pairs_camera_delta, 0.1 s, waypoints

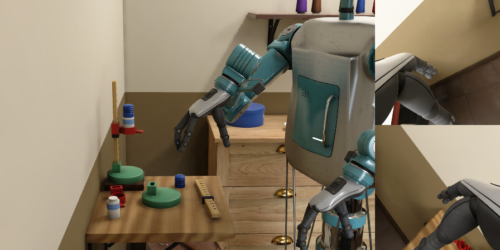R 40 48 1231, -1 97 25, -95 7 -31, 96, tips 15 -12 123, 21 106 124, 4 106 125. L 292 239 1081, 4 96 26, 95 -12 30, 96, tips 15 12 123, 21 -106 124, 4 -106 125. Base. Camera 610, 1 -97 -25

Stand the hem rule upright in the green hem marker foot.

R: position x=+1 y=+4 z=+1 rotation rx=+0.0 ry=+0.0 rz=+0.1 | L: position x=+0 y=+5 z=+1 rotation rx=+0.0 ry=+0.0 rz=-0.1 | base forward=+0 left=-1 turn_left=+0.0
